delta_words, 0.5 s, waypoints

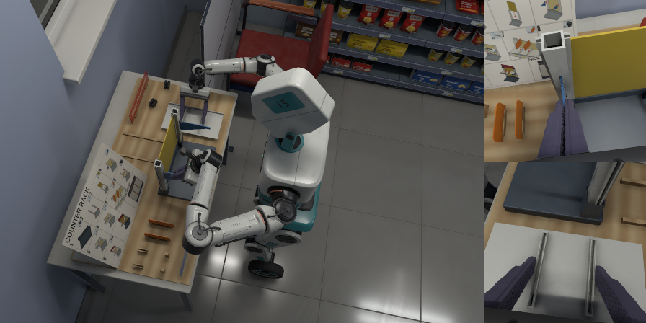R -115 1737 1048, -9 87 -49, -98 0 19, 93. L -161 1564 680, -56 82 11, 19 0 98, 2. Base. Camera 1792, 6 90 43, 100 -7 0

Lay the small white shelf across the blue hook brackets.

R right 0 close 10 L down 2 tipaway 0 open 36 B500500500
